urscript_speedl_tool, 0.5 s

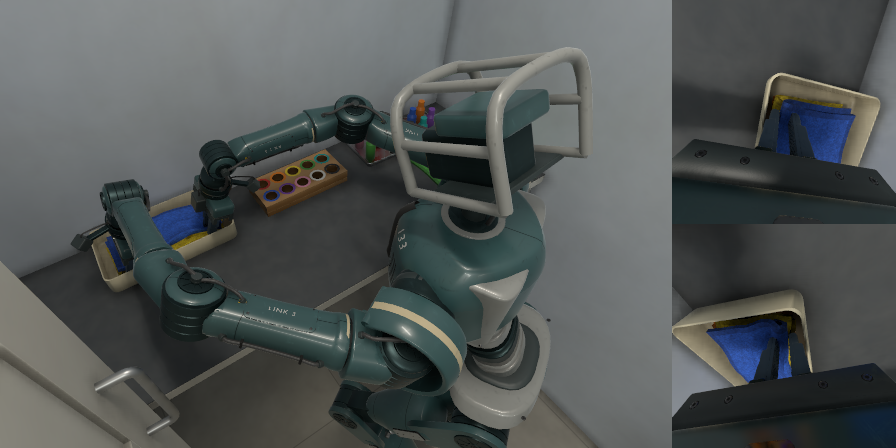R -308 734 654, -31 95 -1, 53 17 -83, 15. L -465 735 548, -31 95 -1, -54 -17 83, 15. Base. Camera 781, -1 75 67, 100 2 0

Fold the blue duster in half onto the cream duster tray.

speedl(in_tool([-0.007, -0.005, -0.025, 0.01, 0.00, 0.00]), a=5) # right
rq_move(220) # right
speedl(in_tool([0.009, 0.002, -0.026, -0.02, 0.00, -0.01]), a=5) # left
rq_move(220) # left
set_base([0.000, 0.000, 0.000])
